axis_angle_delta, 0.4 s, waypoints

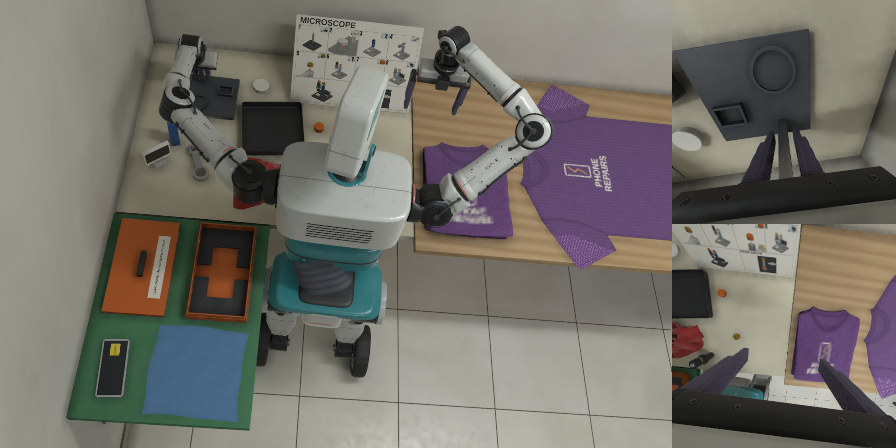R 377 -227 362, 0 0 -100, 0 -100 0, 128. L 649 498 51, 39 1 -92, -2 100 0, 32. Base. Camera -817 94 1789, 48 -5 -88, 8 -99 10

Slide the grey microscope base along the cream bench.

left position: -0.2 0.0 0.3; rotation: -0.21 -0.01 0.98 0.3; gripper: 0.0
base: 0.0 0.0 0.0
